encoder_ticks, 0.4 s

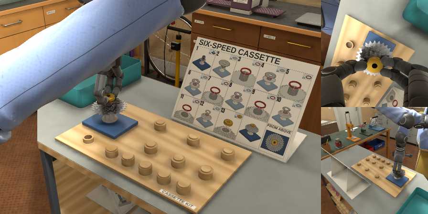R joints -49 132 52 111 -75 22 149, 704 -355 115, -1 -1 -100, 100 -3 -1, 32, tips 0 -29 158, 15 25 160, -15 25 160. Torso joints 574. Base. Camera -315 -760 691, 85 19 -49, 23 -97 1
1486,3550,2634,3315,1190,2296,3739,32,0,-29,158,15,25,160,-15,25,160,574,0,0,2048

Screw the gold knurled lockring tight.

1515,3561,2592,3321,1224,2305,3700,38,0,-33,158,15,29,160,-15,28,160,573,0,0,2048
